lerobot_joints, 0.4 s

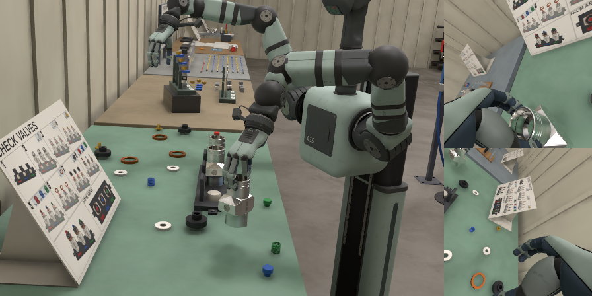R joints 168 23 -16 72 -30 -65 -28, 504 -349 319, 0 -1 -100, 83 56 0, 60, tips 13 3 105, 20 76 106, 5 75 106, -8 34 55. L joints 147 32 46 102 74 -6 0, 530 276 151, -1 0 -100, -84 -54 0, 42, tips 13 -9 104, 20 -63 105, 5 -64 105, -8 -36 47. Torso joints 622. Base. Camera 1022 1216 547, -41 -86 -29, -91 41 5
{"right_j1.pos": 168.4, "right_j2.pos": 23.1, "right_j3.pos": -15.7, "right_j4.pos": 72.5, "right_j5.pos": -30.4, "right_j6.pos": -65.3, "right_j7.pos": -28.4, "right_grip.pos": 75, "right_thumb_x.pos": 12.8, "right_thumb_y.pos": 2.7, "right_thumb_z.pos": 104.7, "right_index_x.pos": 20.5, "right_index_y.pos": 75.7, "right_index_z.pos": 105.6, "right_middle_x.pos": 5.4, "right_middle_y.pos": 75.4, "right_middle_z.pos": 105.9, "right_ring_x.pos": -8.4, "right_ring_y.pos": 33.5, "right_ring_z.pos": 54.9, "left_j1.pos": 146.6, "left_j2.pos": 32.1, "left_j3.pos": 45.8, "left_j4.pos": 102.3, "left_j5.pos": 73.5, "left_j6.pos": -5.6, "left_j7.pos": 0.1, "left_grip.pos": 52, "left_thumb_x.pos": 12.8, "left_thumb_y.pos": -8.8, "left_thumb_z.pos": 104.3, "left_index_x.pos": 20.0, "left_index_y.pos": -63.5, "left_index_z.pos": 105.3, "left_middle_x.pos": 5.4, "left_middle_y.pos": -63.9, "left_middle_z.pos": 105.2, "left_ring_x.pos": -8.4, "left_ring_y.pos": -35.7, "left_ring_z.pos": 46.6, "t1.pos": 621.7, "forward.pos": 0.0, "left.pos": 0.0, "turn_left.pos": 0.0}

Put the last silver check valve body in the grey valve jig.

{"right_j1.pos": 168.4, "right_j2.pos": 23.1, "right_j3.pos": -15.7, "right_j4.pos": 72.4, "right_j5.pos": -30.4, "right_j6.pos": -65.3, "right_j7.pos": -28.3, "right_grip.pos": 75, "right_thumb_x.pos": 12.7, "right_thumb_y.pos": 2.5, "right_thumb_z.pos": 104.7, "right_index_x.pos": 20.4, "right_index_y.pos": 75.4, "right_index_z.pos": 105.6, "right_middle_x.pos": 5.3, "right_middle_y.pos": 75.5, "right_middle_z.pos": 105.9, "right_ring_x.pos": -8.4, "right_ring_y.pos": 33.5, "right_ring_z.pos": 54.4, "left_j1.pos": 151.7, "left_j2.pos": 10.8, "left_j3.pos": 36.4, "left_j4.pos": 102.2, "left_j5.pos": 75.8, "left_j6.pos": -25.1, "left_j7.pos": 34.6, "left_grip.pos": 34, "left_thumb_x.pos": 13.8, "left_thumb_y.pos": -27.4, "left_thumb_z.pos": 101.5, "left_index_x.pos": 19.0, "left_index_y.pos": -54.1, "left_index_z.pos": 103.5, "left_middle_x.pos": 5.1, "left_middle_y.pos": -54.2, "left_middle_z.pos": 102.1, "left_ring_x.pos": -8.4, "left_ring_y.pos": -35.7, "left_ring_z.pos": 46.5, "t1.pos": 621.1, "forward.pos": 0.1, "left.pos": 0.0, "turn_left.pos": 0.0}
